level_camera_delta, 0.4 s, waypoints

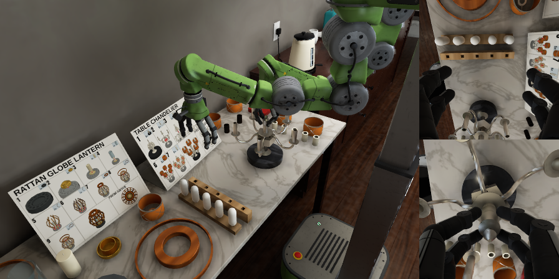R 195 716 1105, 0 100 0, -82 0 58, 19, tips 18 -17 147, 18 18 147, -18 17 147, -18 -17 147. L -87 597 847, 0 100 0, -72 0 69, 100, tips 18 58 147, 18 -58 147, -18 -58 147, -18 58 147. Base. Camera 923, -5 58 81, 100 8 0

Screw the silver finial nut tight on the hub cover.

R501499499500398500499t500500500i500499500m500500500r500501500 L500500500500500500501t500500500i500500500m500500500r500500500 B500500500
